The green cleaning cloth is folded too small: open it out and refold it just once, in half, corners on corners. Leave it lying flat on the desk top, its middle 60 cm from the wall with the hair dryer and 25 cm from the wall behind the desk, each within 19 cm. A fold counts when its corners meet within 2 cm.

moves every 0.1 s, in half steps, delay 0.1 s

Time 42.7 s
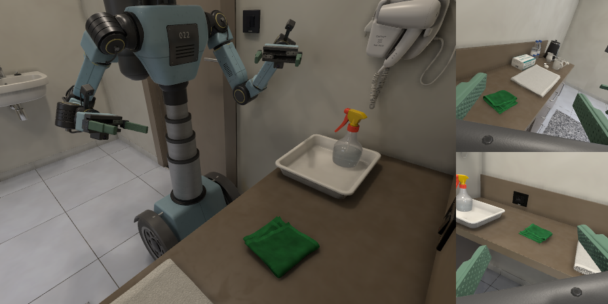C530 R435568398593506463469461414110e352578485 L536536444472507404404496528110e519587536

hold
R501500498496500502500 L504500493
R505498497490500505500 L508498481503498500500
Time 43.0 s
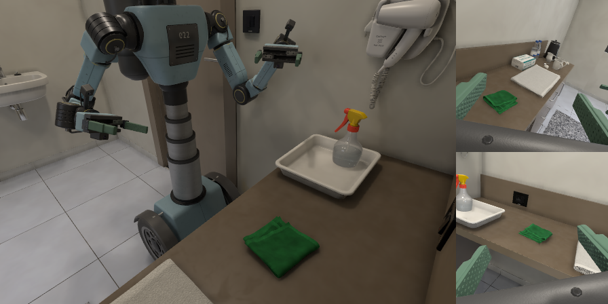C530 R435568398593506463469460414110e352578485 L536536443472507404404496528110e519587536

R514496493478500513500 L517498459507496498500
R521494491466498521500 L528496437511494496500
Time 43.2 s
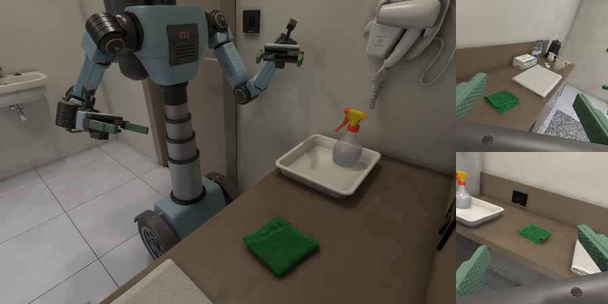C530 R436568398593507463470455416110e353578484 L537535441473508404404495527110e520586535

R530494489454496529500 L537496423515492492500
R538492483441496539500 L540496416517490486500
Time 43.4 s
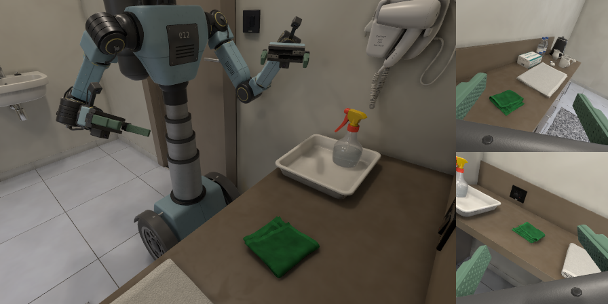C530 R439567397592510463475441423110e352578482 L540535433475513404403496524110e523583530

R547488479431494546500 L540496416516492472500
R555488476426490553500 L540496416516496453500
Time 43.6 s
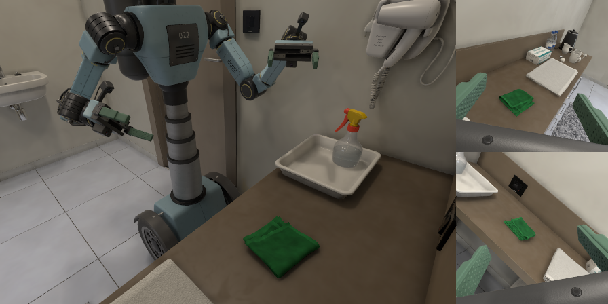C530 R443566395591515461487421439110e352578476 L545534424480520404402501521110e527577524

R560490473425486554500 L542498417513504432500
R563490472426484555500 L542496417512514413500
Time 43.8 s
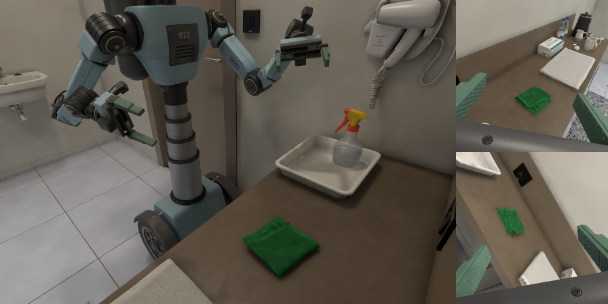C530 R450565393589522460507407464110e352579467 L549534415485529406404519521110e532570518

R563490472426482555500 L541496425514522401500
R563492472428478557496 L537496432515530394496
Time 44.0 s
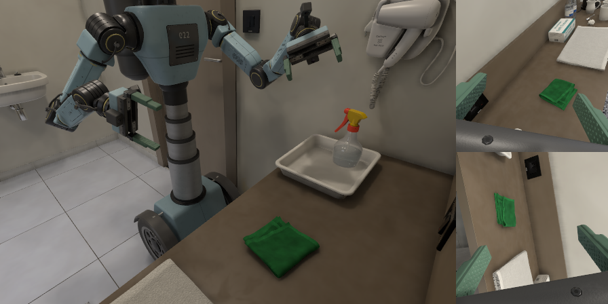C530 R457564390586529458528404491110e354579455 L553534406490538408417549529110e537561513

R563494472429474558500 L531500445517536394500
R563494472432472558491 L524502463520540393491
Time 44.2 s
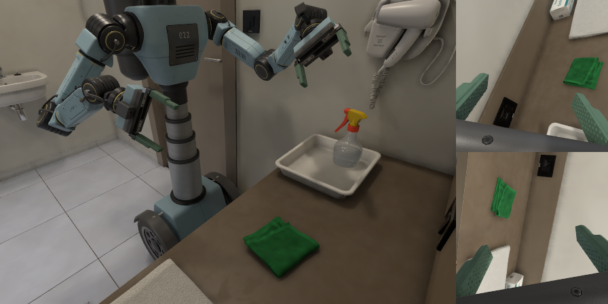C530 R464563387583536457547414520106e357577442 L557533399496546411446574541106e540551509

R563496472434470559500 L516502482523546396500
R563498472435466560490 L511502496528550400490
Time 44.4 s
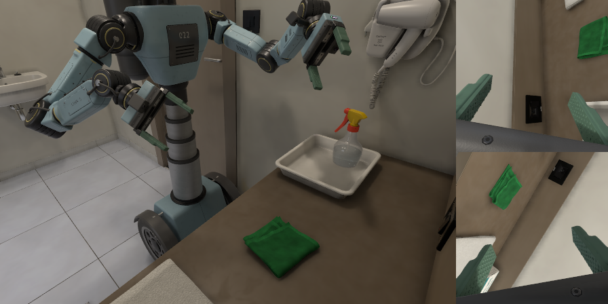C530 R471563384579542456560435546097e360571428 L559534395503553415485584552097e542543506

R562498474438462560500 L506504502532552404500
R563500475441460560490 L505504504534556405490
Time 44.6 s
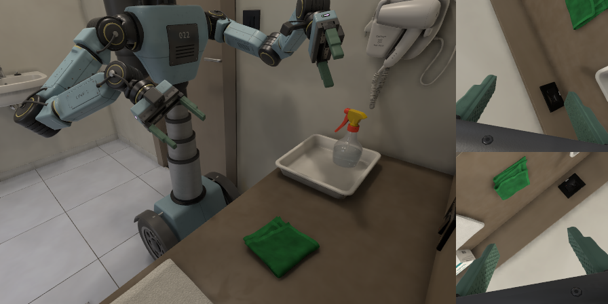C530 R476563382576547455565455562087e366564415 L560534395507559419516579559087e544536505

R563500475444456560500 L503504505537562411500
R565500477445452561490 L505504507540564416490
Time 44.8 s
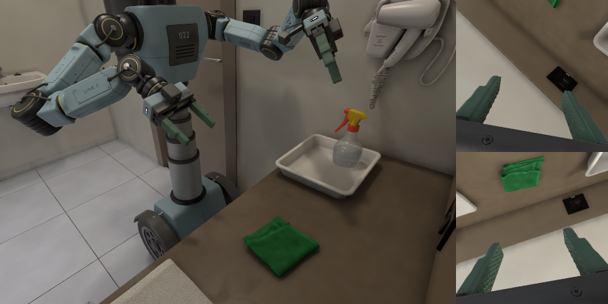C530 R485563378570555454559493581077e374559407 L560534396515566427561552559077e545531504

R566500475448450561500 L503502505541568419500e498442487
R566502475448448561490 L502502504541572422490
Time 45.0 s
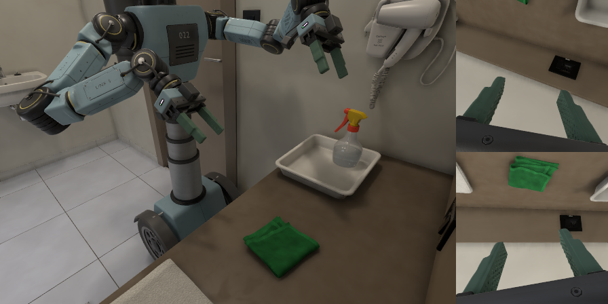C530 R492563375565561454541523588067e383555401 L561535396519572433586520547067e544525502

R564502478451446561500 L505500504540576426500
R564500478454444560490 L502502504540578429490
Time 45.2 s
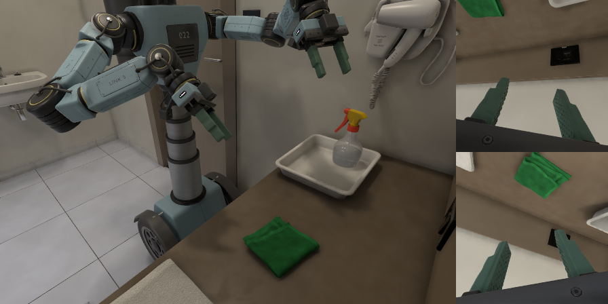C530 R499563372559566454516546587057e393552397 L561535397523575439597488522057e544519501

R563500475456442560500 L500502503537580432500
R563502475458438559491 L500500500536584433491
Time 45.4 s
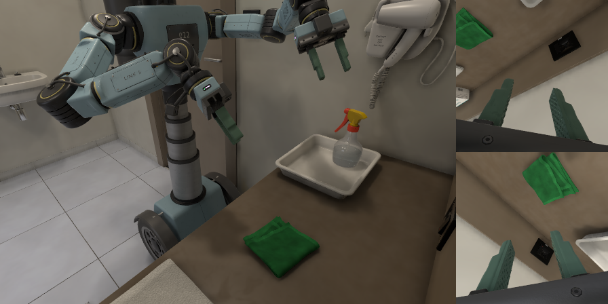C530 R506563370554571454486561578047e402548395 L561535397526578443592462491047e543516500

R564504478459436557500 L500500500535586438500
R562506477460434556495 L500498500532588438495
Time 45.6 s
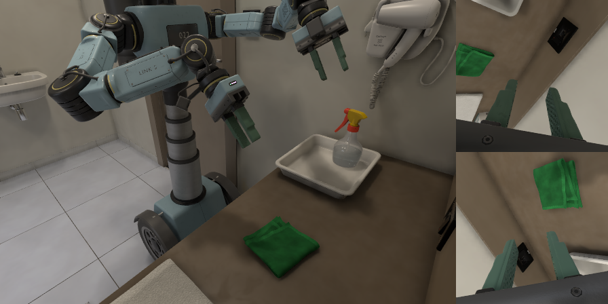C530 R513564367549575455456565561038e412543393 L561535397528578444572445458038e542514499

R559508477462432554500 L500500500532590438500
R554512480464430551500 L502500501532588438500
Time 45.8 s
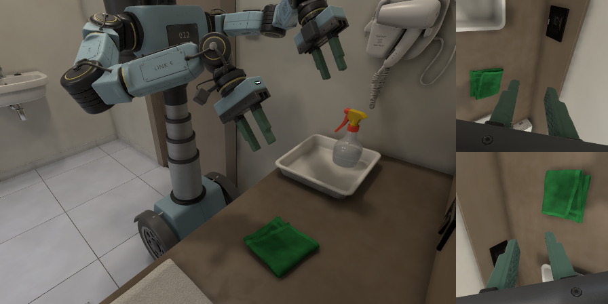C530 R519565365544578455430561538033e420539393 L561535397528579445540438432033e542512499

R548512483464428548500 L500500500531588439500
R544512485464426545500 L500500500531588439500
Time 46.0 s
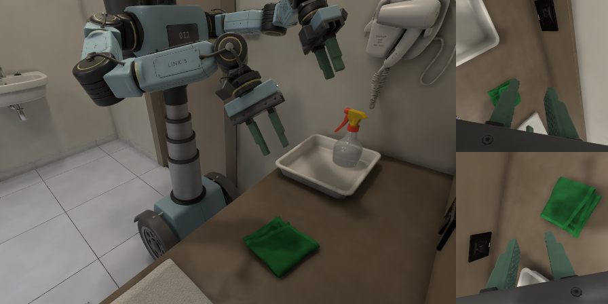C530 R525566363541580456414550510033e428535394 L561535397528579445502442418033e542511500

R539510486465428544500 L500500500531588439500e502484504
R532508488468432541497 L500500500529586441497
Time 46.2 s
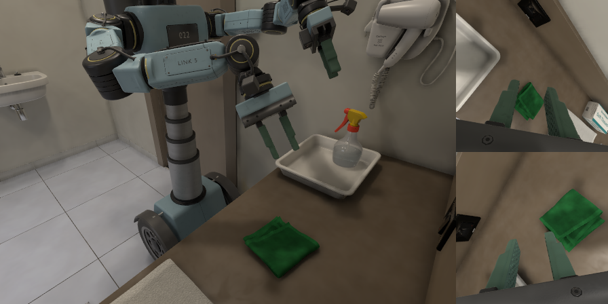C530 R530568361540581456408534479033e433532396 L561535397528579445463456418033e542510500

R526506491471440533497 L500500500527578447497
R522506493477450527497 L500500500522564456500
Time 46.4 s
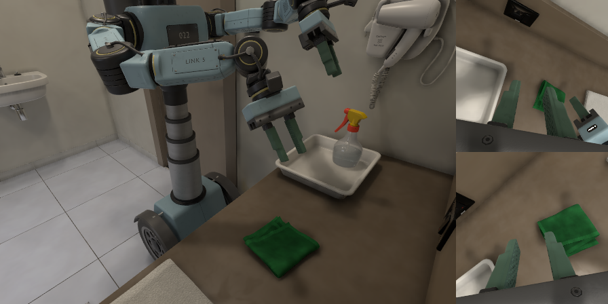C530 R532568360539581456411521460033e437529397 L561535397528579445438470427030e543508500

R515504495483466520500 L500498500517546467500
R508502497490478512500 L500500500510530479500
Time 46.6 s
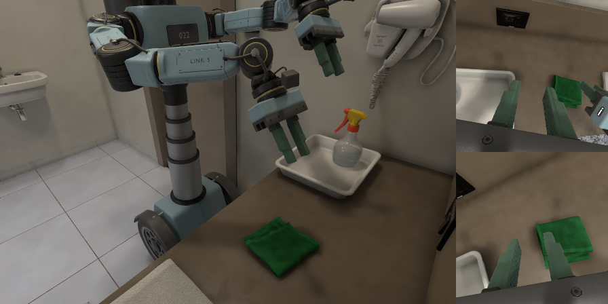C530 R535569359539581456421505439030e440528398 L561535397528579445416492446030e543508500

R506500500495488506500 L500500500506516490500
hold
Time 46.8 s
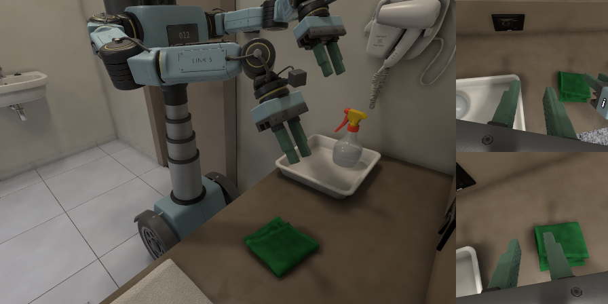C530 R536569359539581456425501434030e441527399 L561535397528579445411499454030e543507500

hold
hold
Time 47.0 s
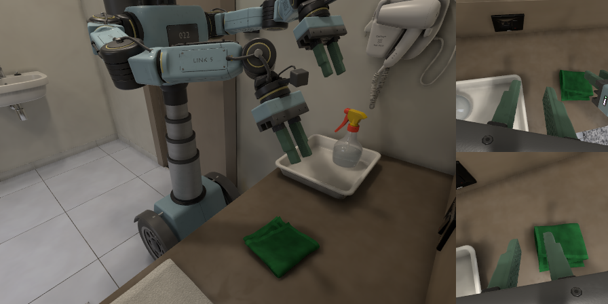C530 R536569359539581456425500433030e442527399 L561535397527579445411500455030e542507500

R498502499
R500508500e498506499 L500508500e503504503
R500518500e498518499 L500520500e503516503
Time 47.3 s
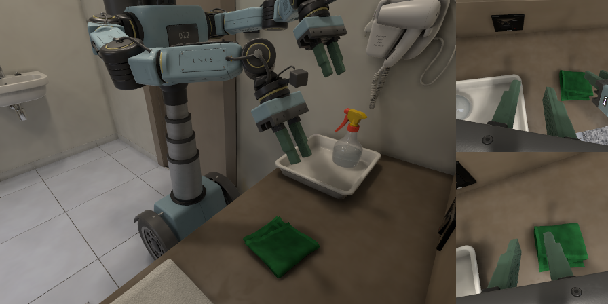C530 R536569359539581456425500433030e442527399 L561535397528579445411500455030e542507500

R500532500e498532499 L500532500e502530501
R500542500e498540499 L500542500e502540501
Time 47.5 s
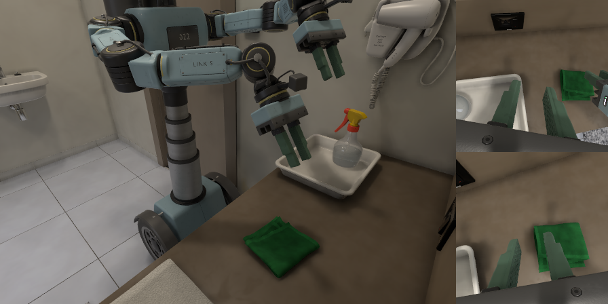C530 R536572359539581456425500433030e442529399 L561538397528579445411500455030e543508500

R500550500e498544499 L500548500e503546503
R500550500e500546500 L500552500e503548503
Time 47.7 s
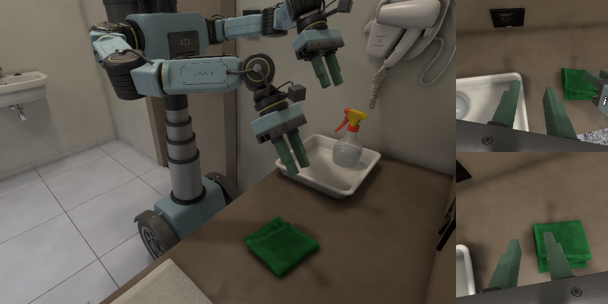C530 R536577359539581456425500433030e442533399 L561543397528579445411500455030e543513501

R500544500e500544500 L500544500e502542501
R500538500e500540500 L500536500e500538500
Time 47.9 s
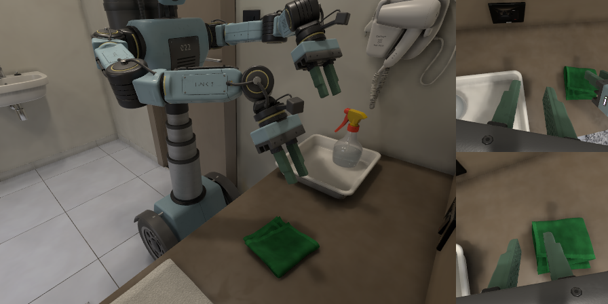C530 R536583359539581456425500434030e442539399 L561549397527579445411500455030e543518501

R500540500e498540499 L500538500e502540501
R500540500e498540499 L500542500e502542501
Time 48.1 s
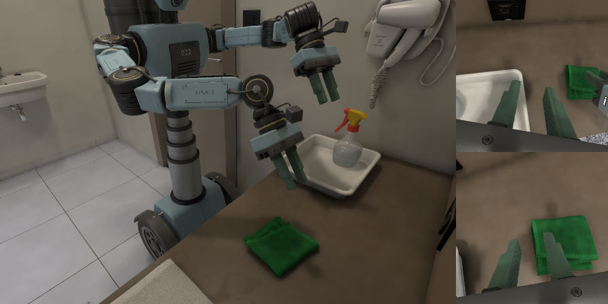C530 R536587359539581456425500433030e442543399 L561553397528579445411500455030e543522501

R500542500e498542499 L501542498e502542501
R500538500e498540499 L500538500e500540500
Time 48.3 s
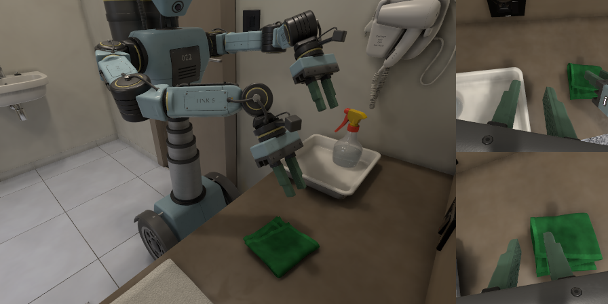C530 R536591359539581456425500433030e442547399 L561557397527579445411500455030e543527501

R500540500e500540500 L500538500e500540500
R500538500e500538500 L500538500e502538501
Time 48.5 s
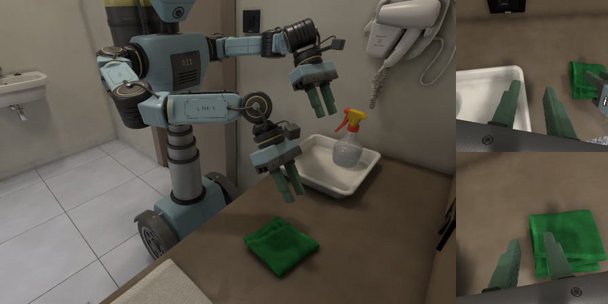C530 R536596359539581456425500433030e442552399 L561562397528579445411500455030e543531501

R500536500e500536500 L500536500e502536501
R500532500e498534499 L500532500e502534501
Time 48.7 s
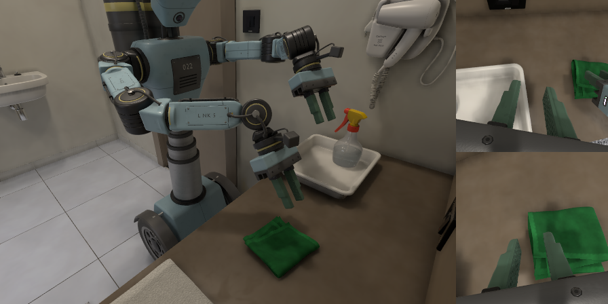C530 R536600359539581456425500434030e442556399 L561566397527579445411500455030e543535501

R500534500e498534499 L500534500e502534501
R500536500e498534499 L500536500e502534501
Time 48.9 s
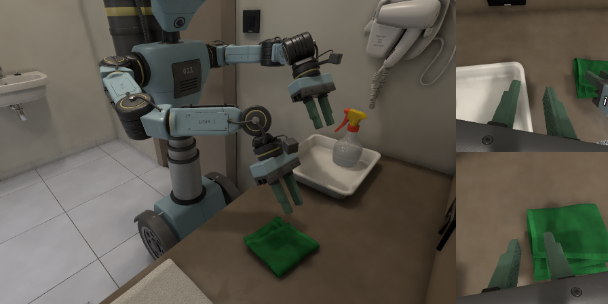C530 R536603359539581456425500433030e442560399 L561569397528579445411500455030e543539501

R500536500e498536499 L500536500e500536500
R500532500e498538499 L500532500e500536500
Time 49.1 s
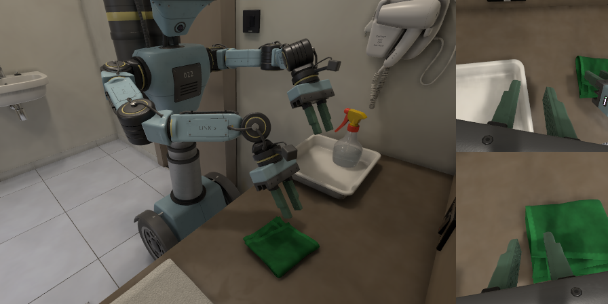C530 R536607359539581456425500433030e442563399 L561573397527579445411500455030e543543501

R500524500e498534499 L498524499e498532499
R500514500e500518500 L500514500e498518499
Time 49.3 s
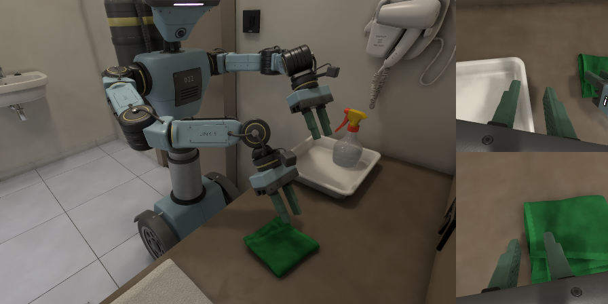C530 R536611359539581456425500434030e442567399 L561577397527579445411500455030e543547501

L500504500
hold
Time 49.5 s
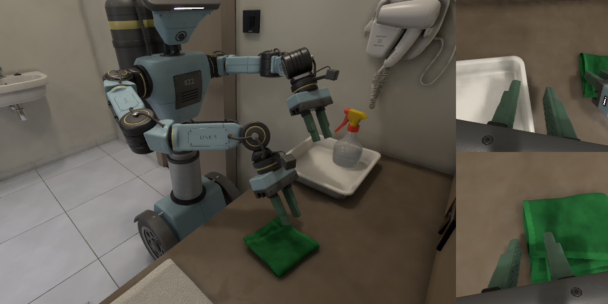C530 R536612359539581456425500434030e442570399 L561578397528579445411500455030e543549500

hold
hold
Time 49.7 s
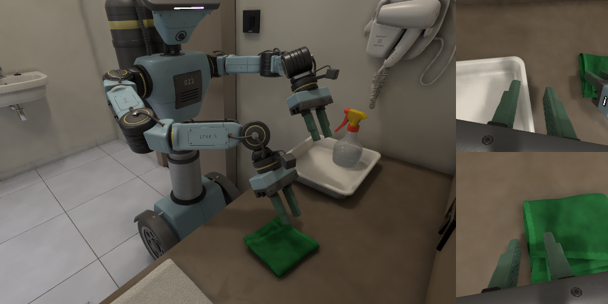C530 R536612359539581456425500434030e442570399 L561577397528579445411500455030e543549500

hold
R500502503500500500497 L500502500
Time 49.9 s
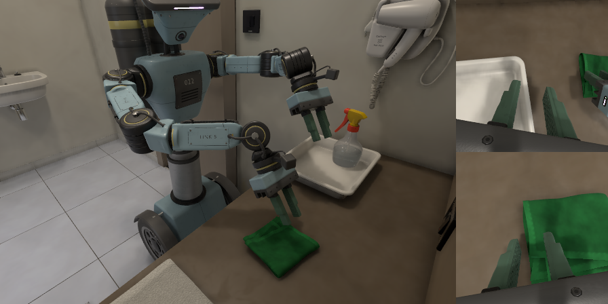C530 R536612359539581456425500434030e442570399 L561578397528579445411500455030e543549500

R502504504500500500496
R500506506500500500497
